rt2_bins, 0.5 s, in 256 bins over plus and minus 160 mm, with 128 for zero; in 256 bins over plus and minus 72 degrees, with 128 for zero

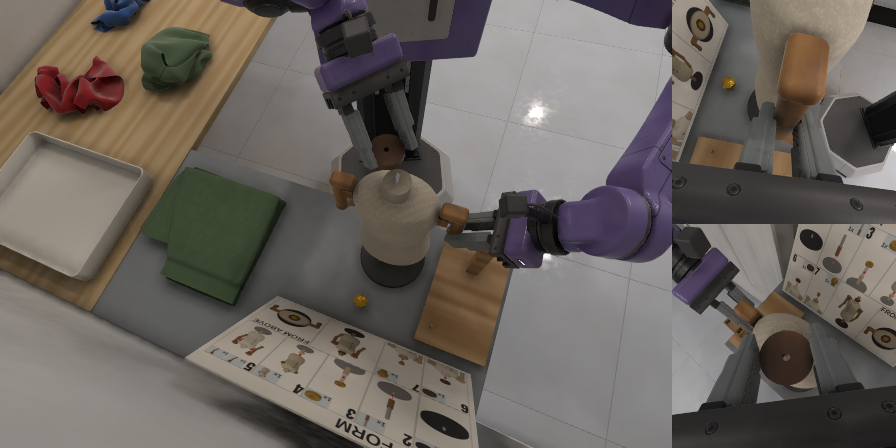R 488 -28 1152, 63 33 -70, 46 -89 0, 46. L 545 80 1000, -22 -70 -68, -95 31 -1, 20. Base. Camera 757 -38 1559, -38 -12 -92, -3 99 -12

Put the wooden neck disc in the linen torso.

0 142 136 123 128 128 128 157 128 128 128 128 128 128 255 128 128 128
